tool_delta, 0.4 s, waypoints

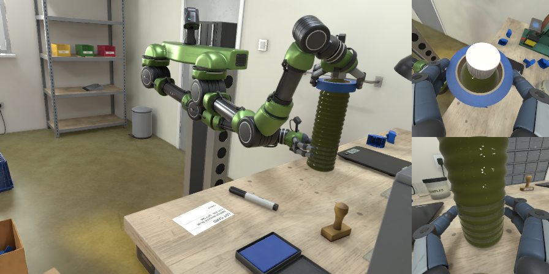R 401 337 936, 47 -3 -88, -88 0 -47, 78, tips 0 -47 145, 12 48 147, -12 48 147. L 402 113 920, 37 58 73, 89 0 -45, 105, tips 0 61 145, 12 -61 146, -12 -61 146. Camera 550, 2 32 95, 100 -6 0

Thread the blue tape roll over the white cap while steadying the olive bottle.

R500500500500500500485t500508500i500493500m500493500 L498501501500500500483t500484502i500513502m500513502
